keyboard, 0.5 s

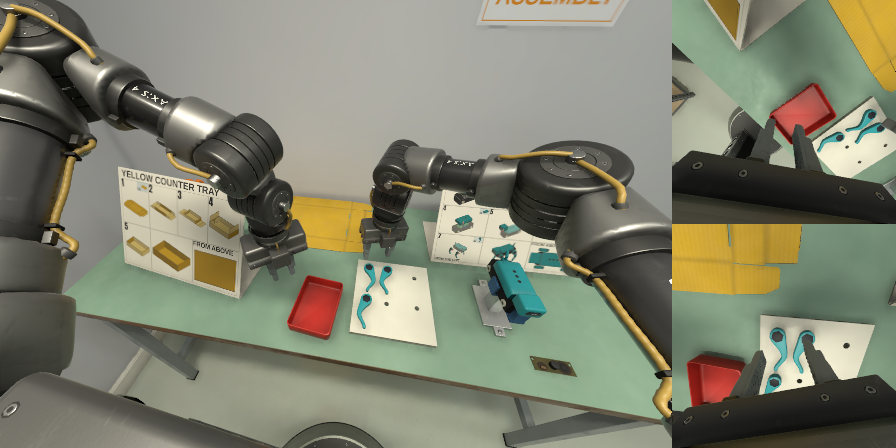R 115 512 429, -4 100 4, 99 4 14, 53. L -115 424 305, -1 100 6, 90 -2 44, 25. Base. Camera 606, 0 68 73, 100 0 0

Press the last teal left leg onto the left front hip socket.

R> a13 f19 w1 k2 e2 l1 z4
